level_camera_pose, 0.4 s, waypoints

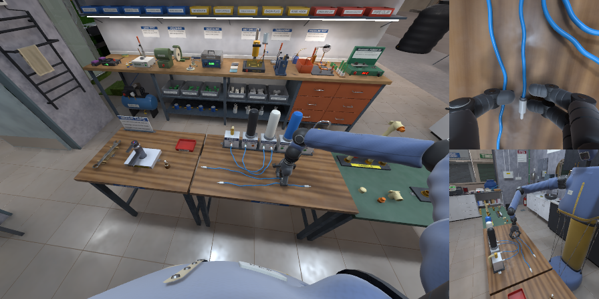R 362 857 524, 0 100 -1, 8 1 100, 21, tips 0 -27 158, 15 17 160, -15 15 160. Base. Camera 859, 0 74 68, 100 0 0
R591714381500600499508501600021t500500500i500500500m500500500 B500500500

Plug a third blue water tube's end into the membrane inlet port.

R591714381500600500509500600014t500500501i500493500m500492500
